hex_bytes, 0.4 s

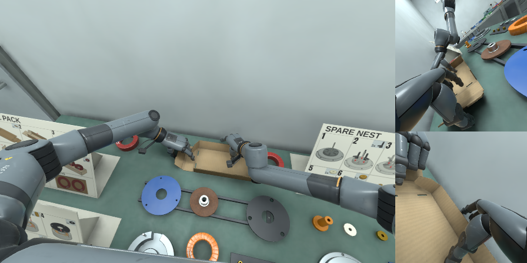R 144 695 436, -4 98 17, -29 -18 94, 71, tips 17 -13 122, 29 104 124, 6 44 75, -13 40 67. L -61 690 400, 27 96 -4, -95 27 16, 48, tips 17 -2 123, 27 -90 125, 6 -44 75, -13 -40 67. Base. Head 6 52. Camera 719, 0 79 62, 100 0 0

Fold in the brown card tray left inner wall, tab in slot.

8008008008008008006CB8008008008008008008008008008008008008056C7847800800800804800800800800800800800800800800800800800800803800800
